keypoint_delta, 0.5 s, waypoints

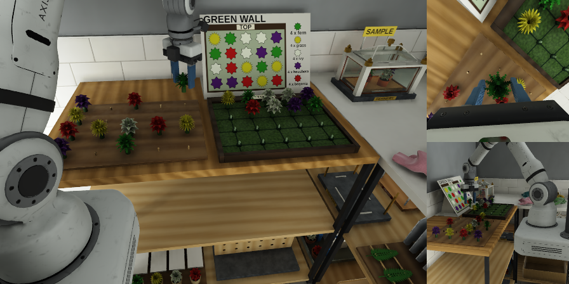R -85 359 751, 0 100 1, 79 1 -61, 52. Base. Camera 499, 1 62 78, 100 -2 0

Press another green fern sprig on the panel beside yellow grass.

R650521477510499492491499507 B500500500
